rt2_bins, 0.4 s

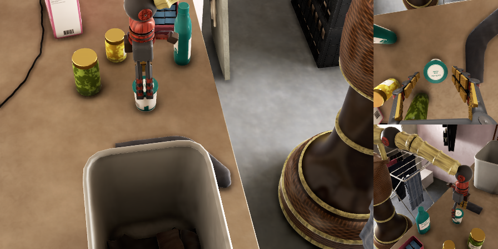R 520 688 1049, 0 0 -100, -64 77 0, 91. Camera -212 1584 2343, 33 -51 -79, -82 -58 3

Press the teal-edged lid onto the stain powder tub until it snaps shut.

0 121 117 185 128 128 128 78
